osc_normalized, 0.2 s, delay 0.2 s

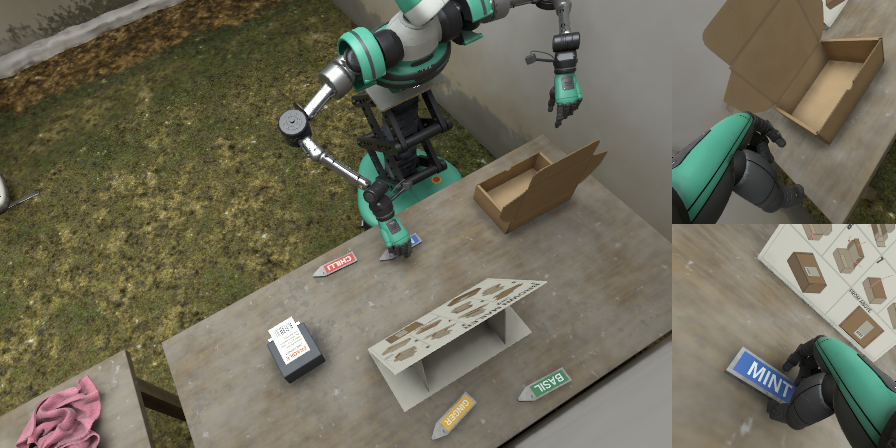R 556 -367 795, -1 0 -100, 100 4 -1, 26, tips 15 22 125, 15 82 125, 6 44 74, -10 40 66, -22 39 59. L 484 255 952, 1 2 -100, -90 43 0, 36, tips 15 -12 124, 15 -82 126, 7 -44 74, -10 -41 66, -21 -39 60. Base. Camera 1144 -727 2049, -52 15 -84, 46 88 -13

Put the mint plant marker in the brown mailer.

[0.000, 0.000, 0.000, 0.000, 0.000, 0.000, 0.99, 0.016, 0.101, -0.055, 0.016, -0.106, -0.047, 0.000, 0.000, -0.006, 0.000, 0.000, -0.010, 0.003, 0.001, -0.007, 0.000, 0.000, 0.000, 0.000, 0.000, 0.000, 0.25, 0.000, 0.000, 0.000, 0.000, 0.000, 0.000, 0.000, 0.000, 0.000, 0.000, 0.000, 0.000, 0.000, 0.000, 0.000, 0.000, 0.000, 0.000]
